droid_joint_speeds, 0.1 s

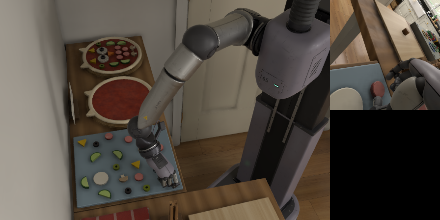R joints 115 -10 -11 86 -109 56 38, 494 -65 20, 0 0 -100, 0 100 0, 23, tips 13 15 90, 13 64 92, 5 37 62, -8 34 56. Torso joints 824. Base. Camera 929 390 987, -48 -50 -72, -73 68 1

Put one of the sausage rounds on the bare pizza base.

[-0.09, 0.01, 0.00, -0.07, 0.01, -0.02, -0.02, 0.72, 0.000, 0.000, 0.000, 0.000, 0.000, 0.000, 0.000, 0.000, 0.000, 0.000, 0.000, 0.000, 0.000, 0.000, 0.000, 0.00]
